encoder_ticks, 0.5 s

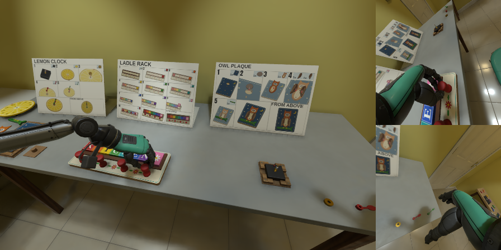R joints 115 90 -85 126 -114 101 -106, 421 -412 271, -1 0 -100, 69 -72 -1, 96, tips 15 -12 123, 21 106 124, 4 106 125, -13 107 122, -28 104 102. L joints 84 82 -92 118 101 -44 -38, 432 242 58, 4 2 -100, -44 90 0, 12, tips 15 -35 123, 24 -69 126, 6 -55 122, -10 -43 56, -22 -42 51. Torso joints 233. Base. Head 11 32. Camera 149 18 494, 76 17 -63, 20 -98 -3
3358,3076,1077,3480,751,3192,844,96,15,-12,123,21,106,124,4,106,125,-13,107,122,-28,104,102,3002,2980,1004,3385,3198,1548,1611,12,15,-35,123,24,-69,126,6,-55,122,-10,-43,56,-22,-42,51,233,0,0,2048,2178,2407

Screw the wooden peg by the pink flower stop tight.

3359,3076,1077,3481,751,3193,845,96,15,-12,123,21,106,124,4,106,125,-13,107,122,-28,104,102,3020,2758,1029,3130,3404,1119,929,0,17,-45,120,22,-56,123,6,-57,123,-11,-43,55,-21,-41,52,232,0,0,2048,2179,2406
